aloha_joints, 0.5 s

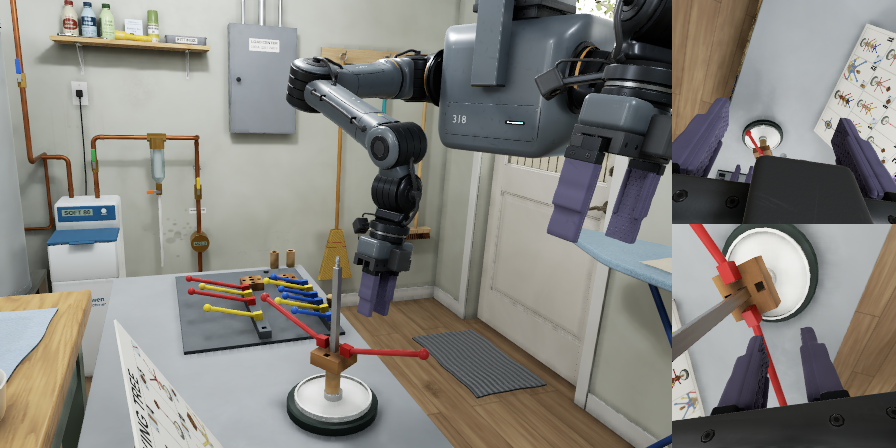R joints 87 3 -109 93 -71 -16 90, 440 36 194, 20 0 -98, -98 0 -20, 31. L joints 135 55 -137 93 -72 24 -155, 521 413 434, 12 -10 -99, 98 -15 14, 94. Torso joints 779. Base. Camera 1037 610 550, -64 -73 -24, -76 65 4
[2.363, 0.966, -2.383, 1.632, -1.256, 0.428, -2.707, 1.00, 1.510, 0.046, -1.905, 1.615, -1.232, -0.277, 1.567, 0.33, 0.779, 0.000, 0.000, 0.000]

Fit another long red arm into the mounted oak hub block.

[2.364, 0.965, -2.383, 1.632, -1.257, 0.428, -2.706, 1.00, 1.573, 0.202, -2.047, 1.946, -1.241, -0.335, 2.116, 0.34, 0.779, 0.000, 0.000, 0.000]
